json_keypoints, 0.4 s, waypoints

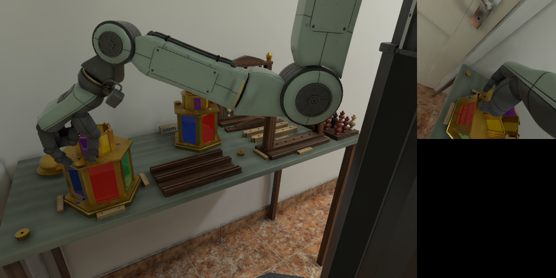R 551 45 155, 8 -19 -98, 93 37 0, 14, tips 18 32 149, 23 77 150, 8 52 85, -13 50 75. Base. Camera 201 469 423, 14 -89 -43, -99 -15 -1
{"arm": {"points": [542.1, 68.0, 272.8, 535.4, 38.6, 155.4, 567.1, 51.3, 155.3], "thumb": [18.2, 31.5, 148.6], "index": [22.8, 77.4, 150.0], "middle": [8.1, 52.2, 85.1], "ring": [-13.4, 49.8, 75.2]}, "base": [0.0, 0.0, 0.000]}

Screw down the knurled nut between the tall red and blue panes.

{"arm": {"points": [542.0, 67.7, 272.6, 541.9, 41.0, 155.2, 560.4, 48.4, 155.2], "thumb": [3.7, 42.8, 148.8], "index": [36.4, 67.4, 149.4], "middle": [8.1, 52.2, 84.7], "ring": [-13.4, 49.8, 74.9]}}
